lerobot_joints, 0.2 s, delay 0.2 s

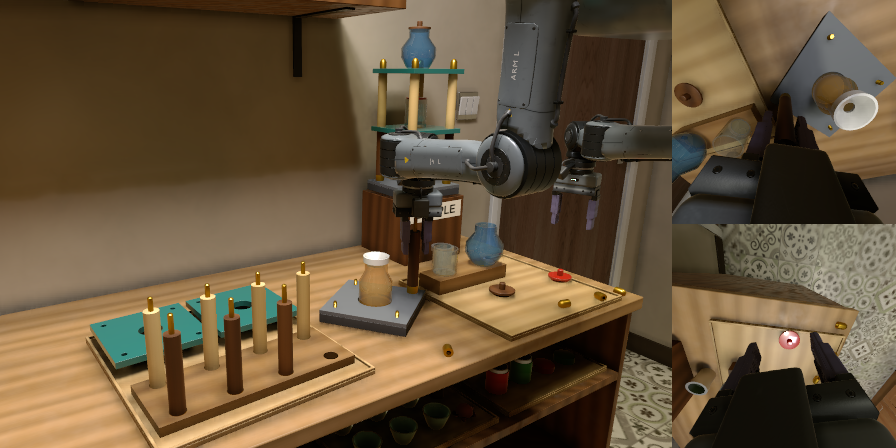R joints -21 -1 4 111 25 -91 42, 301 -300 943, 0 0 -100, -95 -31 0, 72. L joints -3 -2 -1 93 -69 -92 -139, 365 149 934, 0 -1 -100, 50 87 0, 33. Torso joints 663. Base. Camera -466 886 1292, 81 -52 -27, -54 -84 1
{"right_j1.pos": -20.6, "right_j2.pos": -1.3, "right_j3.pos": 4.1, "right_j4.pos": 111.5, "right_j5.pos": 25.4, "right_j6.pos": -90.9, "right_j7.pos": 42.1, "right_grip.pos": 76, "left_j1.pos": -2.6, "left_j2.pos": -2.3, "left_j3.pos": -1.5, "left_j4.pos": 93.4, "left_j5.pos": -69.4, "left_j6.pos": -92.2, "left_j7.pos": -139.3, "left_grip.pos": 35, "t1.pos": 663.4, "forward.pos": 0.0, "left.pos": 0.0, "turn_left.pos": 0.0}

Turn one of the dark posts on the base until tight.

{"right_j1.pos": -20.7, "right_j2.pos": -1.3, "right_j3.pos": 4.1, "right_j4.pos": 111.5, "right_j5.pos": 25.4, "right_j6.pos": -90.8, "right_j7.pos": 42.1, "right_grip.pos": 76, "left_j1.pos": -2.6, "left_j2.pos": -1.6, "left_j3.pos": -1.9, "left_j4.pos": 93.5, "left_j5.pos": -69.5, "left_j6.pos": -91.6, "left_j7.pos": -138.9, "left_grip.pos": 40, "t1.pos": 663.8, "forward.pos": 0.0, "left.pos": 0.2, "turn_left.pos": 0.0}
